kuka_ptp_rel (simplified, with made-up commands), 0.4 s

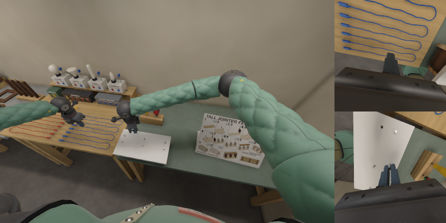R joints 80 4 -106 102 71 -78 -11, 569 240 212, 7 -1 -100, 92 40 6, 6. L joints 53 83 -79 107 -104 61 20, 607 616 183, 9 -1 -100, -11 -99 0, 0. Torso joints 911. Base. Camera 143 14 869, 67 4 -74, 7 -100 0

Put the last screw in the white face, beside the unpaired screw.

R: PTP_REL {A1 -2.47, A2 -8.47, A3 -0.64, A4 -6.32, A5 -1.10, A6 -0.29, A7 2.85}
R: GRIP(0.3)
L: PTP_REL {A1 0.06, A2 -0.05, A3 0.03, A4 0.15, A5 -0.16, A6 0.18, A7 0.23}
